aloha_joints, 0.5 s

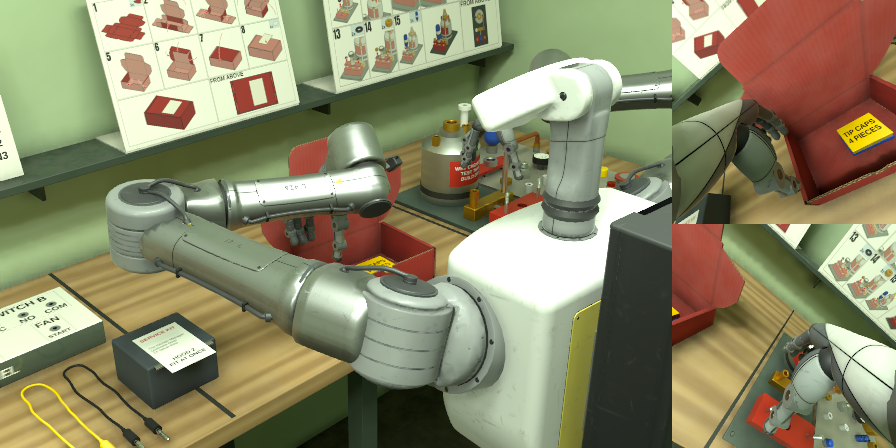R joints 64 106 -59 129 81 -53 43, 551 -428 957, 0 0 -100, 99 13 0, 104, tips 9 -10 133, 25 110 136, 6 113 135, -12 114 131. L joints 88 41 -72 131 59 -99 108, 548 -2 927, 1 -1 -100, -100 -4 -1, 71, tips 12 -7 134, 25 -94 135, 7 -94 135, -11 -95 131. Torso joints 561. Base. Camera -481 759 1573, 72 -55 -43, -62 -79 -2
[1.543, 0.715, -1.264, 2.287, 1.032, -1.735, 1.891, 0.68, 0.012, -0.007, 0.134, 0.025, -0.094, 0.135, 0.007, -0.094, 0.135, -0.011, -0.095, 0.131, 1.110, 1.846, -1.037, 2.255, 1.409, -0.917, 0.745, 1.00, 0.009, -0.010, 0.133, 0.025, 0.110, 0.136, 0.006, 0.113, 0.135, -0.012, 0.114, 0.131, 0.561, 0.000, 0.000, 0.000]

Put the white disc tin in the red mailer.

[1.449, 1.007, -1.226, 2.385, 1.031, -1.646, 1.758, 0.68, 0.011, -0.008, 0.134, 0.025, -0.094, 0.135, 0.007, -0.094, 0.135, -0.011, -0.095, 0.131, 1.113, 1.846, -1.035, 2.252, 1.415, -0.922, 0.740, 1.00, 0.009, -0.010, 0.133, 0.024, 0.112, 0.135, 0.006, 0.113, 0.135, -0.012, 0.113, 0.132, 0.558, 0.000, 0.000, 0.000]
